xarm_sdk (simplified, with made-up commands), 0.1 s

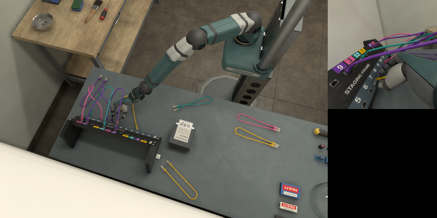R 615 624 928, 3 82 -57, 100 -2 1, 15, tips 15 27 125, 15 68 126, 6 44 77. Base. Camera 187 933 2090, 16 -35 -93, -95 -30 -5
arm.set_servo_cartesian([615.5, 623.7, 927.6, 178.7, -55.1, 89.7])
arm.set_gripper_position(129)
arm.move_thumb(14.9, 26.6, 124.6)
arm.move_index(14.7, 68.4, 125.7)
arm.move_middle(6.2, 43.9, 76.6)
base.move(0.0, 0.0, 0.0)

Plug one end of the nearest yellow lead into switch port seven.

arm.set_servo_cartesian([609.0, 619.3, 951.2, 178.6, -55.1, 89.7])
arm.set_gripper_position(134)
arm.move_thumb(15.1, 25.8, 124.6)
arm.move_index(14.7, 69.2, 125.6)
arm.move_middle(6.5, 44.1, 77.1)
